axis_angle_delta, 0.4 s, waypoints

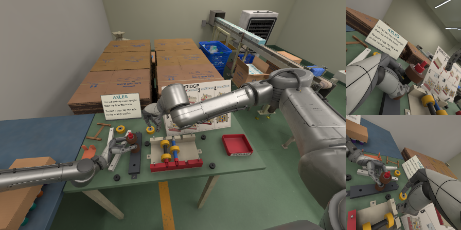R 560 -1 196, 0 0 -100, 75 66 0, 19, tips 14 26 135, 16 75 136, 7 47 80, -11 43 71. L 567 112 82, 19 -94 -29, -98 -19 0, 12, tips 16 -36 134, 26 -64 136, 6 -65 135, -11 -47 60. Base. Camera 137 -14 665, 71 -13 -69, -18 -98 0

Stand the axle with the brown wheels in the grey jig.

right position: 0.1 0.6 0.0; rotation: 0.25 -0.06 0.97 0.9; gripper: 1.7; thumb: 0.0 0.0 0.0; index: 0.0 -0.1 0.0; middle: 0.0 0.0 0.0; ring: 0.0 0.0 0.0
left position: 0.0 -0.2 0.0; gripper: 0.1; thumb: 0.2 -2.4 -1.0; index: -0.3 1.3 -0.5; middle: 0.0 1.0 -0.5; ring: 0.0 0.0 0.0
base: 0.0 0.0 0.0
